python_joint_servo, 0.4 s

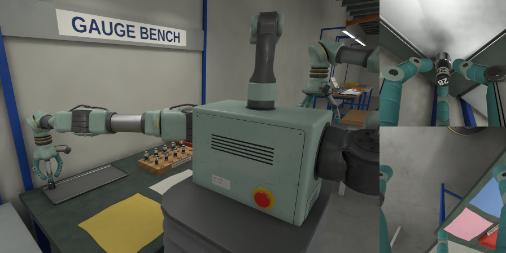R joints 116 15 -87 89 -108 125 123, 453 -21 1181, 0 0 -100, 0 100 0, 142, tips 0 -82 147, 71 41 147, -71 41 147. L joints 89 127 -106 31 136 -98 7, -217 800 921, 1 0 -100, -27 -96 0, 33, tips 0 25 147, 21 -12 147, -21 -12 147. Torso joints 372. Base. Camera -481 -213 1372, 73 63 -26, 65 -76 0
right.servo_j([2.029, 0.261, -1.512, 1.548, -1.886, 2.174, 2.154])
right.gripper.move(0.142)
right.move_thumb(0.000, -0.082, 0.147)
right.move_index(0.071, 0.041, 0.147)
right.move_middle(-0.071, 0.041, 0.147)
left.servo_j([1.555, 2.212, -1.857, 0.532, 2.366, -1.714, 0.123])
left.gripper.move(0.033)
left.move_thumb(0.000, 0.025, 0.147)
left.move_index(0.021, -0.012, 0.147)
left.move_middle(-0.021, -0.012, 0.147)
torso.move(0.372)
base.move(0.000, 0.000, 0.000)

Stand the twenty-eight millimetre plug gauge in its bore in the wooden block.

left.servo_j([1.554, 2.214, -1.857, 0.536, 2.366, -1.713, 0.124])
left.gripper.move(0.022)
left.move_thumb(0.000, 0.020, 0.147)
left.move_index(0.017, -0.010, 0.147)
left.move_middle(-0.016, -0.009, 0.147)
